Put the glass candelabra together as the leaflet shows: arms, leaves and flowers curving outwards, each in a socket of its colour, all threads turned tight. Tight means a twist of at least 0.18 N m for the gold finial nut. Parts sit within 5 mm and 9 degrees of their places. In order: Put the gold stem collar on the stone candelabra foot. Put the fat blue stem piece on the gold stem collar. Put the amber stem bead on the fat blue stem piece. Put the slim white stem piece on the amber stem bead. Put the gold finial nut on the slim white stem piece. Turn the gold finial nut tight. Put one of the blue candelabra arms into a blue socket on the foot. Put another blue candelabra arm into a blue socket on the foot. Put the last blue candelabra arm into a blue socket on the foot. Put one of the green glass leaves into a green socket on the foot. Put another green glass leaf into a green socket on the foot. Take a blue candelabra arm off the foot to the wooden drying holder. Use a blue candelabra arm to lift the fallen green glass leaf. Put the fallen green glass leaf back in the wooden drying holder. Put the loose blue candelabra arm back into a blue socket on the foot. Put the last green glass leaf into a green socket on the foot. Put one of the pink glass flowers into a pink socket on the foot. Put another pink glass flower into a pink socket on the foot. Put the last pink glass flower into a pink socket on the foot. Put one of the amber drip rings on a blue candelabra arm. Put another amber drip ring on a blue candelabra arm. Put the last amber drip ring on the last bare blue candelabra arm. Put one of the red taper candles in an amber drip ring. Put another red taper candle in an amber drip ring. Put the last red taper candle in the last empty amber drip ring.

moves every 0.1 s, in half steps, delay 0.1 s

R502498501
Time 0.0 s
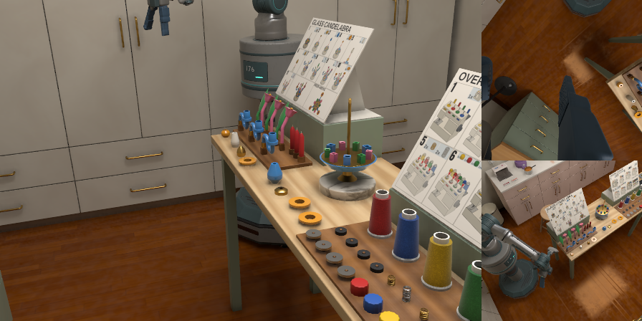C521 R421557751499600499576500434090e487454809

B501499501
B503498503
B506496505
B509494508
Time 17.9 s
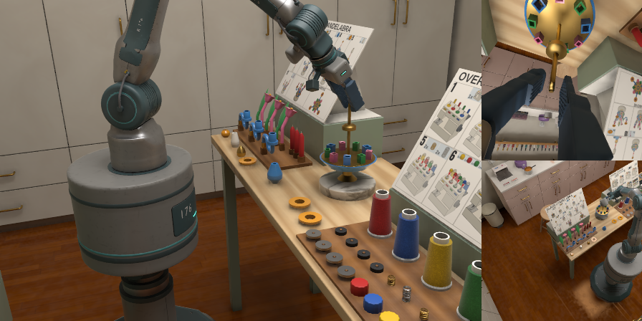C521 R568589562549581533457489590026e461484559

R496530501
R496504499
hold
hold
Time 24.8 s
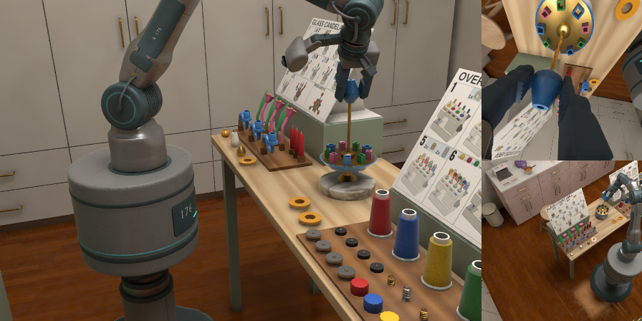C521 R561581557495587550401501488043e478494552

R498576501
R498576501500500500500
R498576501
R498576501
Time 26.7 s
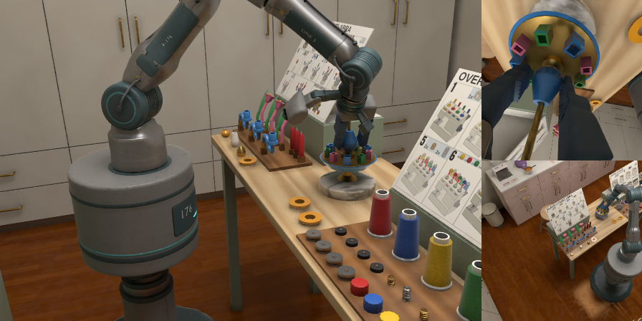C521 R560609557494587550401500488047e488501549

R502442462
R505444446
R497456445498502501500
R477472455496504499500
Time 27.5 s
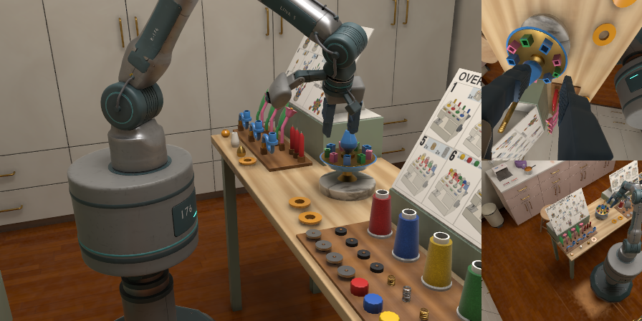C521 R546599546497591541401502490047e472490550

R404512580482474497500
R414510593484464496500
R425508603487458498505
R433506607489456497500
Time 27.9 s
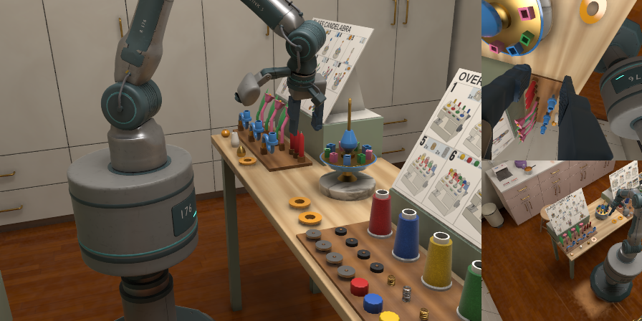C521 R530601562493595531404503471047e461484559

R437506608491454496500
R438506609493454496500
R440508611493454496500
R440508611494454495500
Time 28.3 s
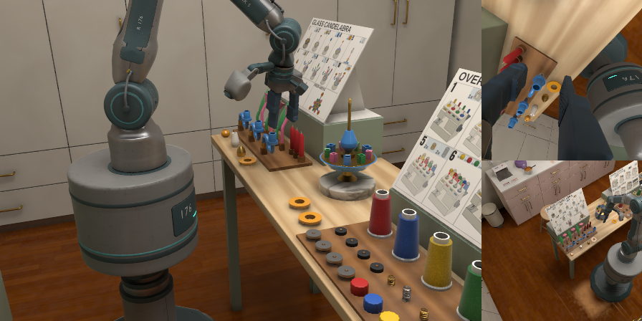C521 R516603587488597519421502439052e451480570

R440510611494454495500
R440512609496454495500
R437514608496456495500
R436518604496460493500
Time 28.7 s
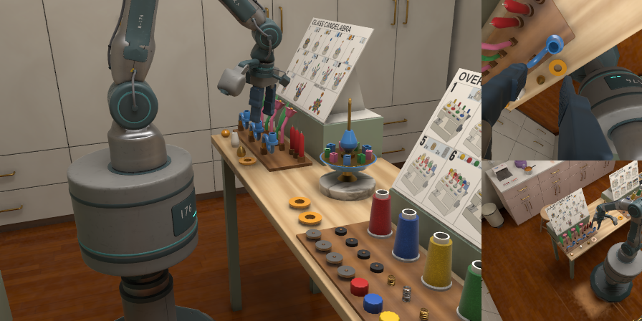C521 R504606609487599510444501417052e447479577

R434522604496462493500
R434524604496464495500
R437528606498466494500
R439532605498468494500
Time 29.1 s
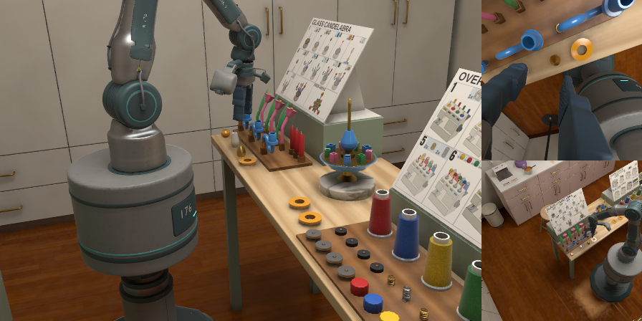C521 R491612630490599503467499406052e446480586

R444534608498470492500
R452536609498472492500
R460540614498476494500
R469542615498480494500
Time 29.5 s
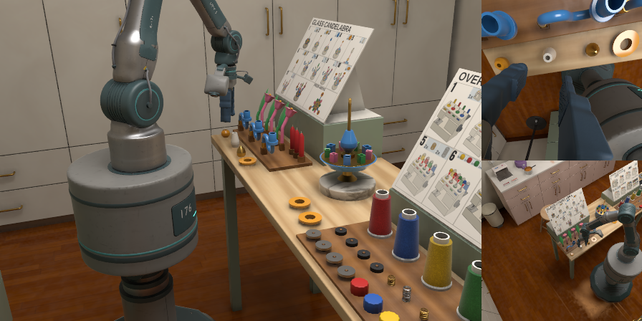C521 R481619652495600498487497401052e447485601

R480540612500482494500
R489536601500486494500
R498528580501490496500
R501520556501494498500
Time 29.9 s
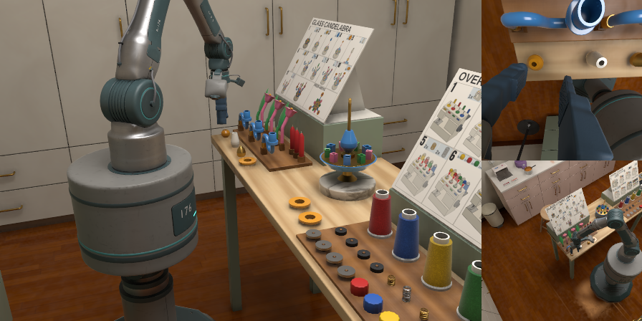C521 R478627672500600496497496400052e449492618

R501510531
R499504513
hold
hold
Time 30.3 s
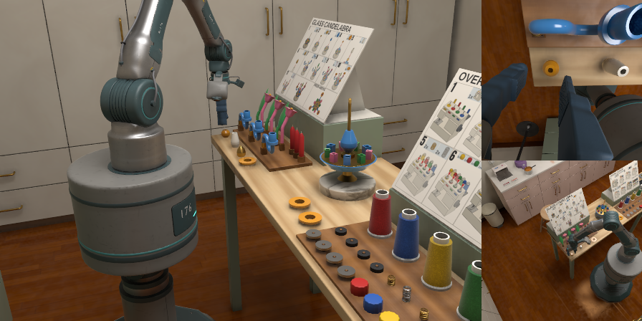C521 R479629676500600497499497400052e450494621

hold
R505508503
R509520504500500500489
R509534504
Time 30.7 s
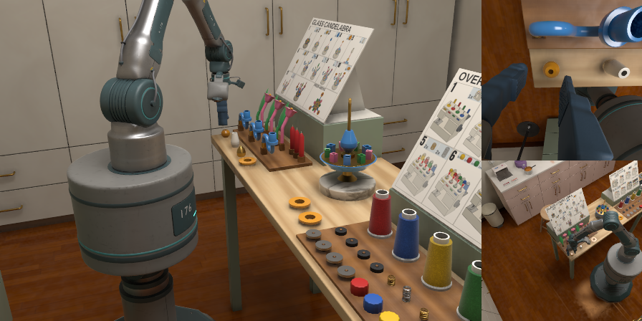C521 R480631677500600497498497400050e451496622

R504542501
R500538500
R498530501
R498522501
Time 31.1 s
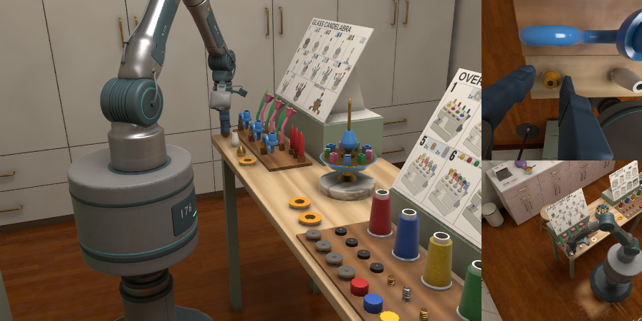C521 R481638678500600496498496400041e453499626

R499520502
hold
R498502501499500498481
hold
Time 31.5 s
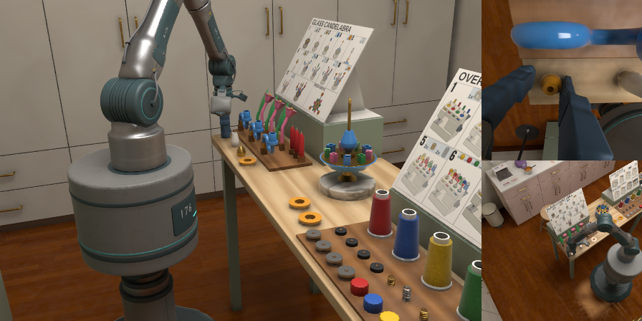C521 R481642678500600496498496400041e454502629

R498498499
hold
R499494498
R499480498
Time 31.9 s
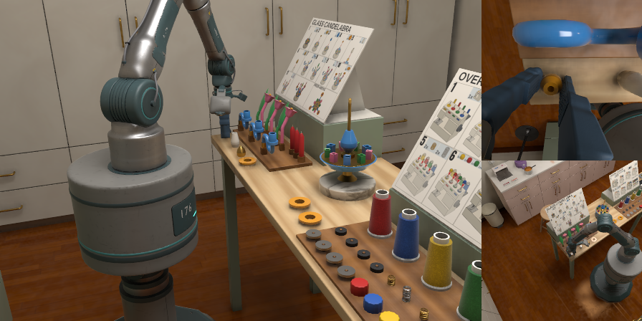C521 R481641678500600496498496400031e454501628

R499460496
R502444479
R508434456
R516430427
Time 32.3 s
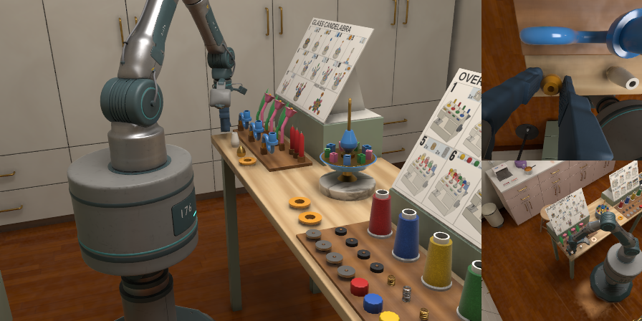C521 R481632674501600497498497400031e452495621

R525428407
R532432395500502500500
R537436391498504501500
R546442391498506501500
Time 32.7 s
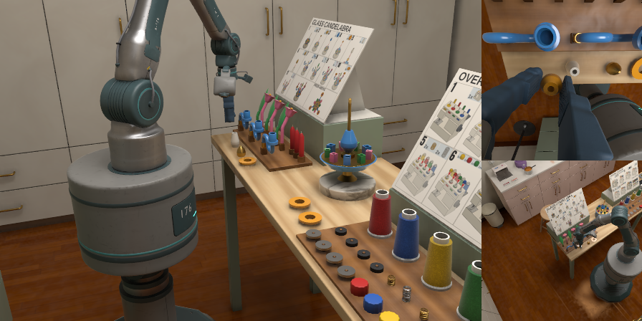C521 R488618654500600498497498400031e449485602

R553446393498508501500
R559450396498508499500
R564452398498510499500
R571454400498512499500
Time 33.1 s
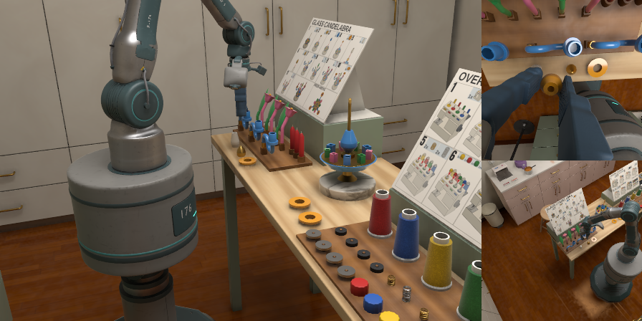C521 R498609636500600498493498400031e447481591

R576454403498514499500
R579456405498516499500
R581456406498516499500
R582454408498516499500
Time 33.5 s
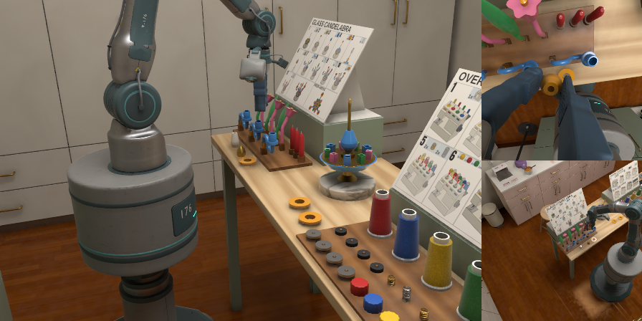C521 R515600614499600498481497402031e447480580

R582452410499516498500
R582450410499516496500
R580448408499516496500
R578444409498516499500
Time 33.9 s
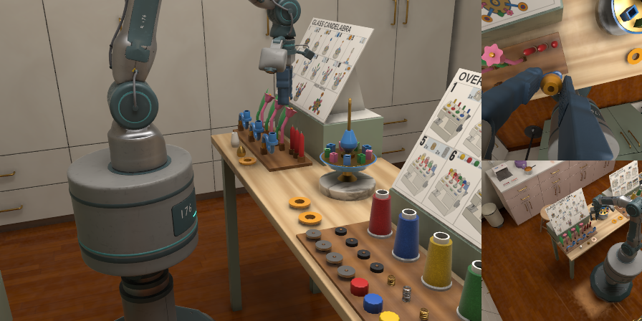C521 R532590595500600498471498404031e451480576

R575442408498514499500
R575442406498514499500
R572444404499514498500
R572450402499516498500
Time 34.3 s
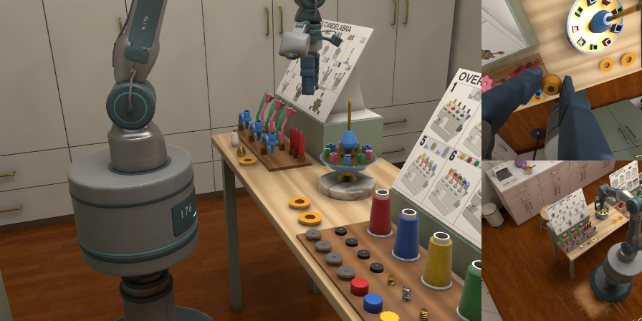C521 R545580579500600498462498407031e456481573

R571460400499516498500
R565478408498514499500
R556492421498514501500
R542504442498510501500
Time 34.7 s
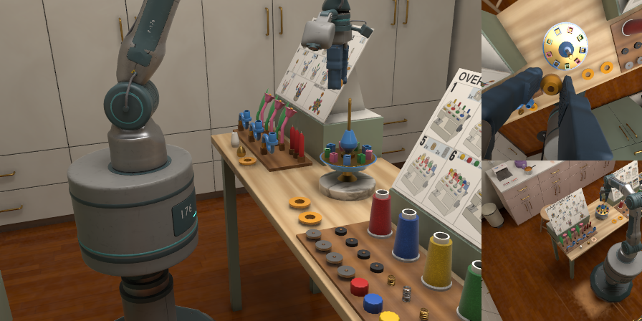C521 R560574558499600498452498412031e468486566

R529508463498508501500
R512506482
hold
hold
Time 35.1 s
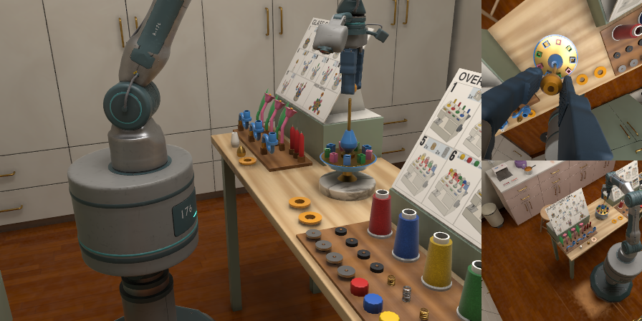C521 R564575553499600497449497414031e473489564

hold
hold
R499506498499500498500
R499514496
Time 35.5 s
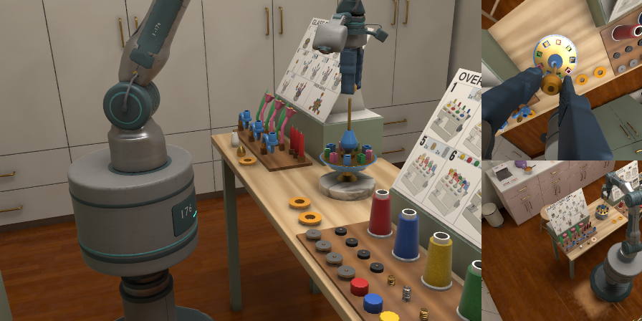C521 R564575553499600497449497414031e473489564

R499516496
R499514498
R498518499
R498528499
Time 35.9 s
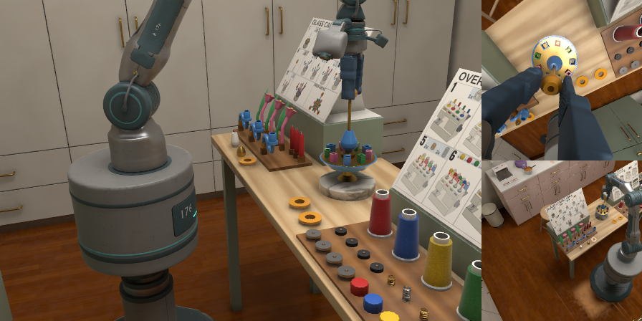C521 R564579553500600497449497414031e473489564

R498550501
R498566501
R498590501
R500572500
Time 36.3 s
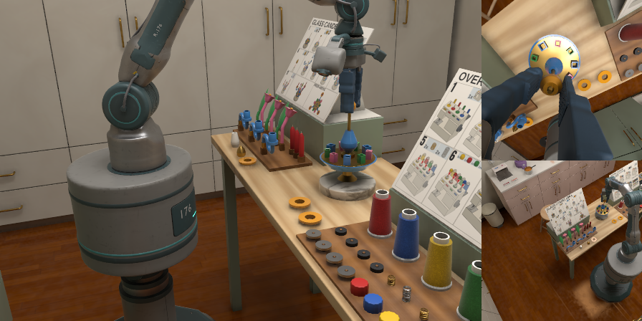C521 R564592553499600497449497414031e477492564

R498542501
R498526501
R498512501
hold
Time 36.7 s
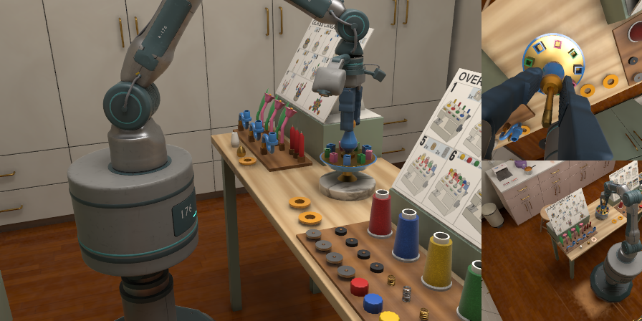C521 R564599553500600497449497414031e480493564

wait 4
R498494499
hold
hold
hold
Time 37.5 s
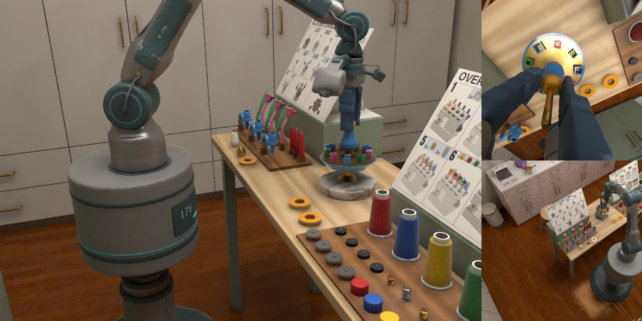C521 R564599553500600497449497414031e479493563

R498498501500500500510
R498498501500500500508
hold
hold
R498496499
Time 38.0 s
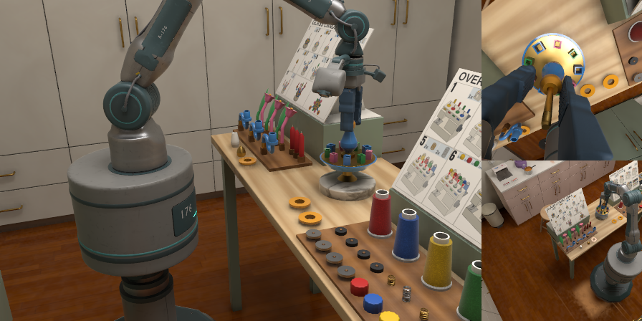C521 R564599553499600496449497414039e479493564

R497486497
R494472495
R495444497
R495418497
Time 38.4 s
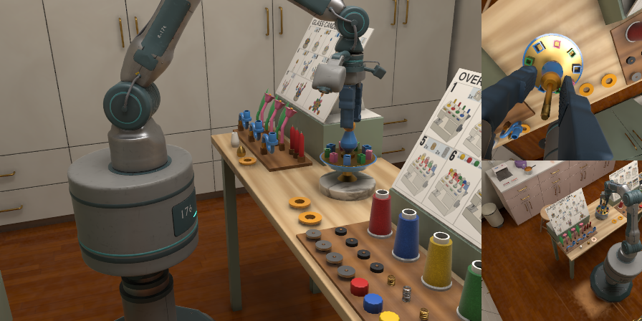C521 R564594552500600496449497414039e477491564

R498404499
R496406501
R490426509500498500500
R479452521500494500500
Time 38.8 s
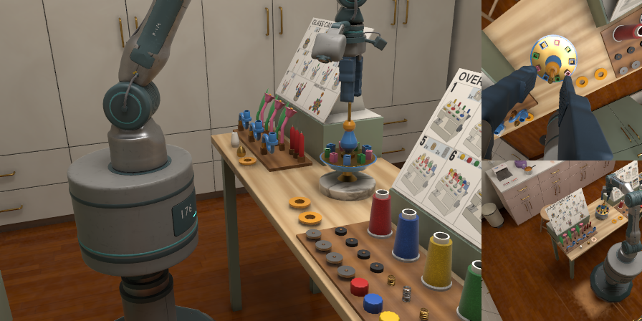C521 R563576553500600496449497414039e471488564

R456490542500488500500
R435518564500482500500
R421538581501480502500
R417546586502478501500
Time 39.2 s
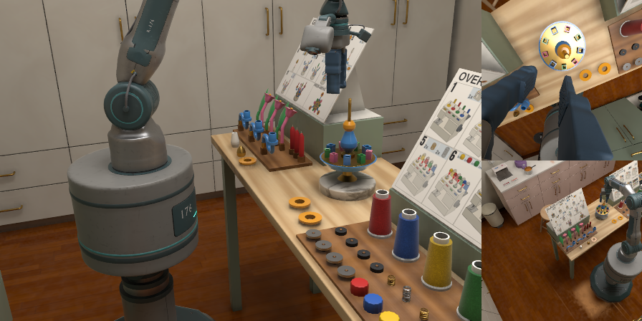C521 R552578565500600496459497409039e462484568

R419552588502478501500
R420552590502476499511
R423550593502476499500
R423550595502476501500
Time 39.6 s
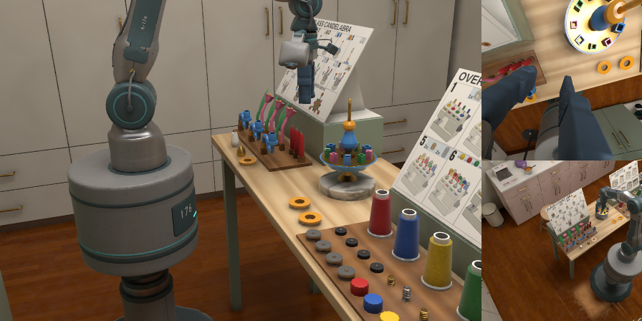C521 R537589583501600497474497403050e453481573

R425548594502476501500
R423548595504476501500
R421546594504478501500
R420546592502478501500
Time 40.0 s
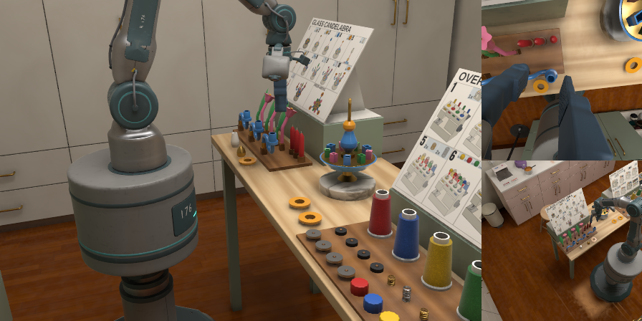C521 R521600603501600498491498400050e448480577

R420546592502478501500
R418548590504478501500
R420548592504480501500
R423550593502482501500
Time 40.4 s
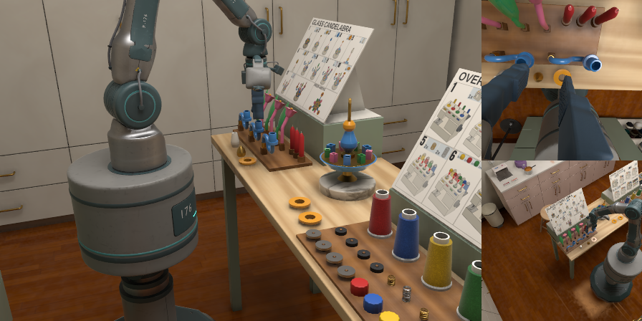C521 R505610621501600499506499400050e447480584

R430552597502486501500
R438554597502488501500
R454550592502492501500
R465546583502494501500
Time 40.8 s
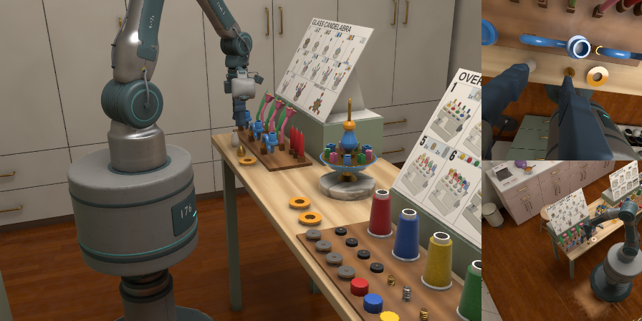C521 R493621641501600498515498401050e450484597

R479534564
R489522543
R496510522
hold
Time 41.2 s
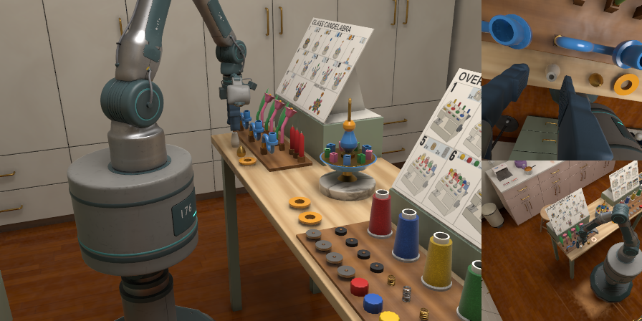C521 R490626650500600499516499401050e453487605

hold
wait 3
R499498498
hold
hold
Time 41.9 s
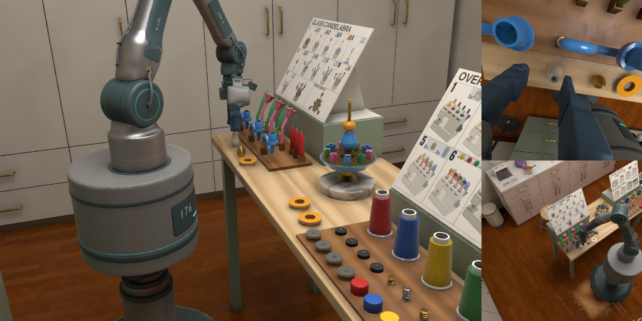C521 R490626650500600500516500401050e453487605

hold
R497512497500500500489
R497528497
R499544496
R499548496502500499500
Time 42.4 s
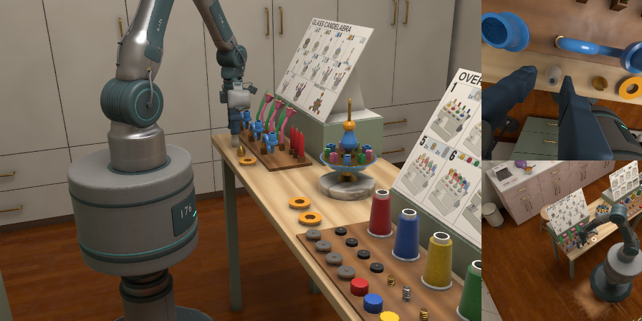C521 R491632650500600500516500401039e456490608

R497544497
R498532499
R496524501500500500500
R496518501
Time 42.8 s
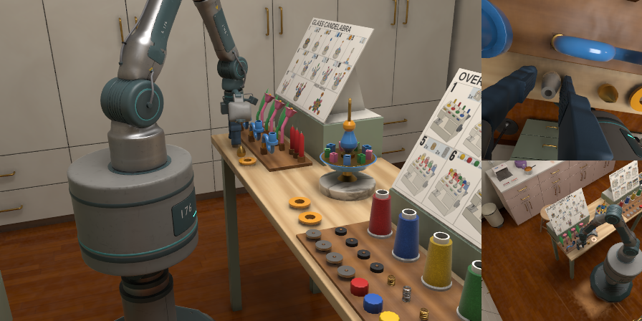C521 R491640650500600500516500401039e460493612

R498510501
R498502501500500500481
hold
R498496499
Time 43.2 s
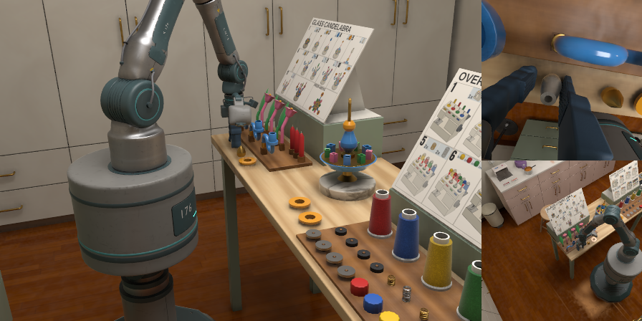C521 R490641650500600500516500401029e460494614

hold
R499494498
R498480499
R499460496
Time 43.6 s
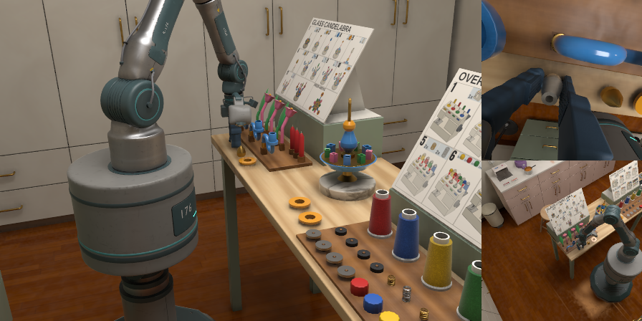C521 R490640650500600500516500401029e460494613

R503436480
R508422462502502499500
R517416437502504499500
R528416417502506499500
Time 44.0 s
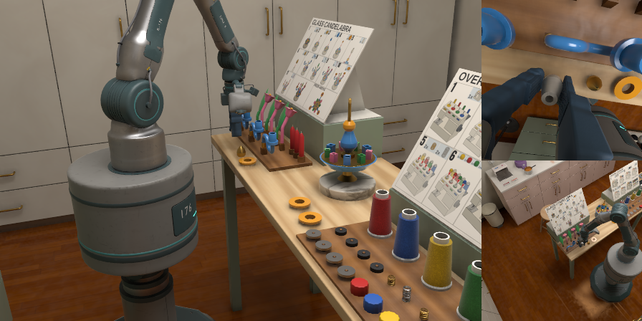C521 R492626643500600502515502401029e453486600

R539420405500508500500
R545424404500510500500
R554432405498514501500
R562436405498516499500
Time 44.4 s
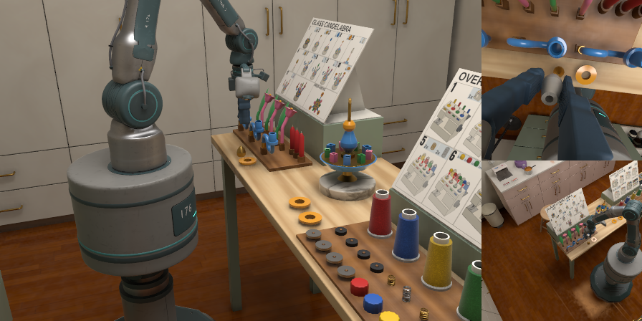C521 R502611624500600503508503400029e446480584

R571442407498520499500
R576444410498522499500
R578446411498522501500
R580448410498522499500
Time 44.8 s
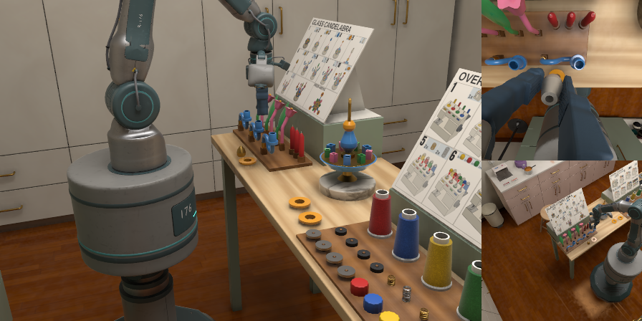C521 R515601608500600503495503400029e444479578

R582448410498524499500
R583448412496524499500
R583446412498524499500
R581446412498524499500
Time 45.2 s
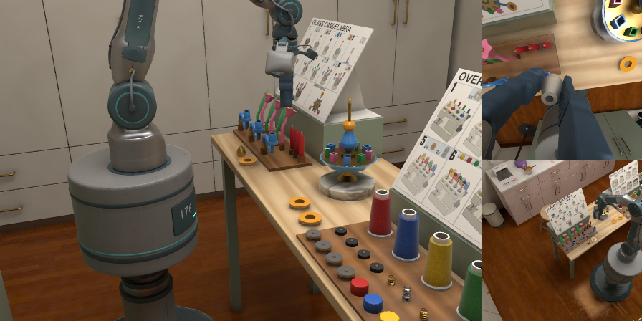C521 R533589588500600502477502403029e450480573

R580444410498522499500
R578446411498522499500
R580448408498522499500
R578454409498522499500
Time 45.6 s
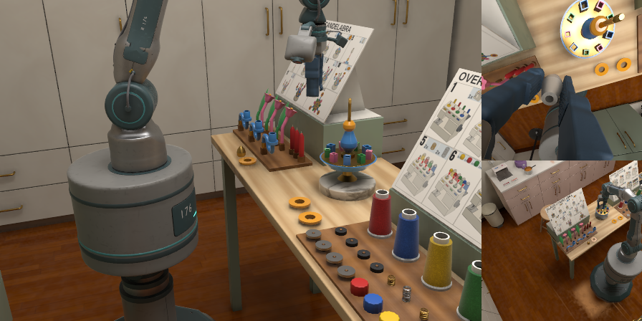C521 R549578570501600501462502407029e459482569

R572466417498520501500
R563482428498518501500
R545498447498514501500
R530506466500510500500
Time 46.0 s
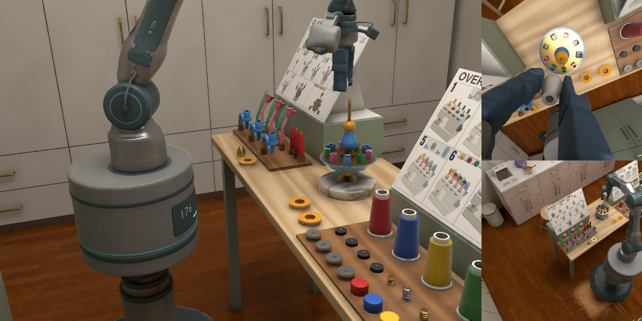C521 R561574556500600501452501412029e468486565

R513506486499506498500
hold
hold
hold
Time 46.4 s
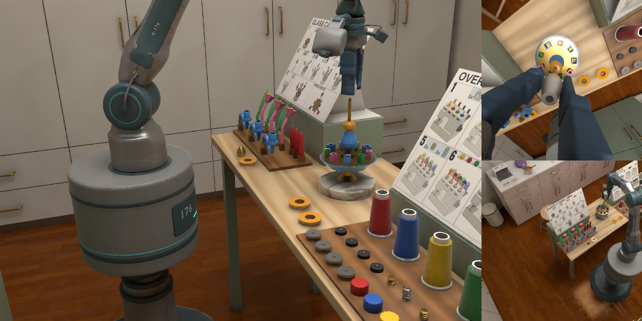C521 R564575553501600500449501414029e472488563

hold
R498506501501500502500
R498512501499500502500
R498514501
R498514501
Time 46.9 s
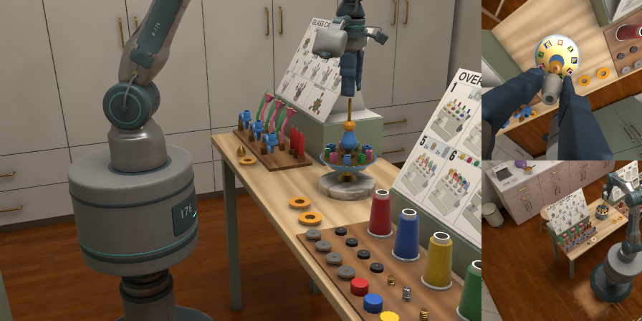C521 R564577553499600500449499414029e473489564

R496522499
R498534499
R498550499
R498558501
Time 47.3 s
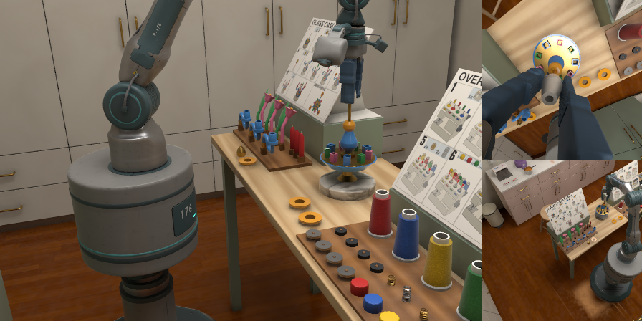C521 R564583553499600500449499414029e475490563

R496550501
R498532501
R498514499
hold
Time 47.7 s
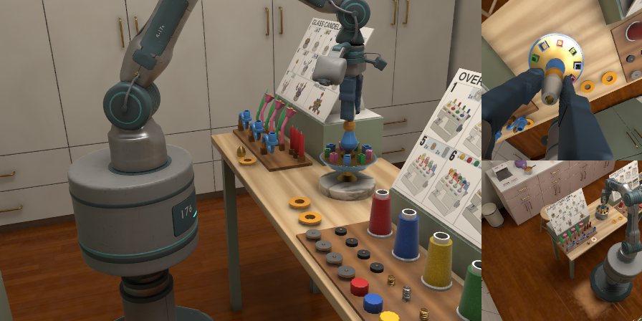C521 R564592553499600500449499414029e477491563

hold
R498498499500500500510
R498498501500500500509
hold
